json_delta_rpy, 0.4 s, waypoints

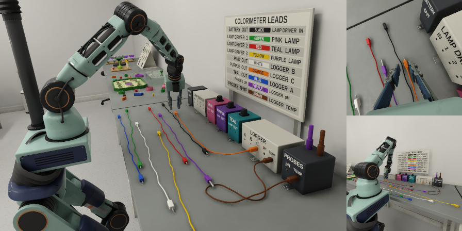R 540 351 840, 6 41 -91, 99 -15 0, 30. Base. Camera 161 -967 1266, 25 91 -33, 95 -29 -7

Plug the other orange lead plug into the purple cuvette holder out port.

{"arm": {"position": {"x": -0.2, "y": 4.1, "z": -4.8}, "rotation": {"roll": -0.1, "pitch": 0.0, "yaw": 1.2}}, "base": {"forward": 0.2, "left": 0.0, "turn_left": 0.0}}
